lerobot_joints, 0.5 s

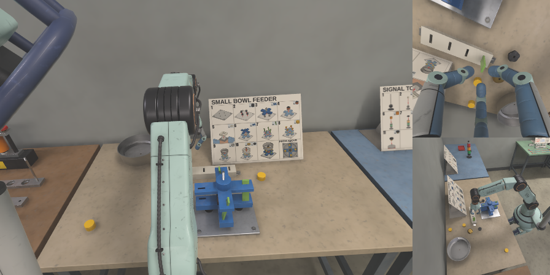R joints 1 23 74 0 72 -84, 541 -9 169, -1 0 -100, 12 99 0, 28, tips 0 -22 147, 19 11 147, -20 11 147. Torso joints 160. Base. Camera -249 -73 718, 84 0 -54, -3 -100 -5
{"j1.pos": 1.0, "j2.pos": 23.2, "j3.pos": 74.1, "j4.pos": 0.1, "j5.pos": 72.3, "j6.pos": -83.8, "grip.pos": 20, "thumb_x.pos": 0.0, "thumb_y.pos": -22.0, "thumb_z.pos": 146.6, "index_x.pos": 19.0, "index_y.pos": 10.8, "index_z.pos": 147.1, "middle_x.pos": -19.6, "middle_y.pos": 11.1, "middle_z.pos": 147.1, "t1.pos": 160.3, "forward.pos": 0.0, "left.pos": 0.0, "turn_left.pos": 0.0}

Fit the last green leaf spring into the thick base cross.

{"j1.pos": -0.6, "j2.pos": 25.6, "j3.pos": 75.1, "j4.pos": -0.2, "j5.pos": 67.3, "j6.pos": -89.0, "grip.pos": 20, "thumb_x.pos": 0.0, "thumb_y.pos": -21.8, "thumb_z.pos": 146.5, "index_x.pos": 19.7, "index_y.pos": 11.2, "index_z.pos": 147.0, "middle_x.pos": -19.8, "middle_y.pos": 11.3, "middle_z.pos": 147.1, "t1.pos": 160.3, "forward.pos": 0.2, "left.pos": -0.1, "turn_left.pos": 0.0}
